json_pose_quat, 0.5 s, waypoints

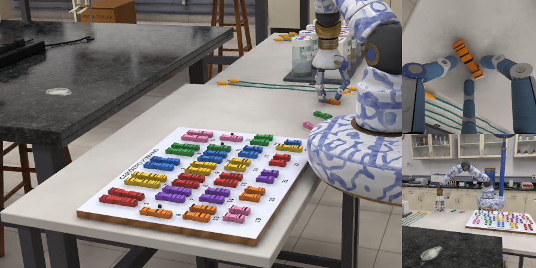R 303 -472 872, -1 -1 -100, 97 23 -1, 39, tips 0 -27 147, 24 14 147, -24 14 146. Base. Camera -136 1454 1506, 38 -85 -35, -92 -39 -5
{"arm": {"position": [0.303, -0.472, 0.872], "rotation": [0.001, -0.620, -0.785, 0.006], "gripper": 0.039, "thumb": [0.000, -0.027, 0.147], "index": [0.024, 0.014, 0.147], "middle": [-0.024, 0.014, 0.146]}, "base": [0.000, 0.000, 0.000]}

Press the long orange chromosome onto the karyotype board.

{"arm": {"position": [0.303, -0.472, 0.863], "rotation": [0.000, -0.620, -0.785, 0.006], "gripper": 0.018, "thumb": [0.000, -0.018, 0.145], "index": [0.014, 0.008, 0.145], "middle": [-0.014, 0.009, 0.145]}}
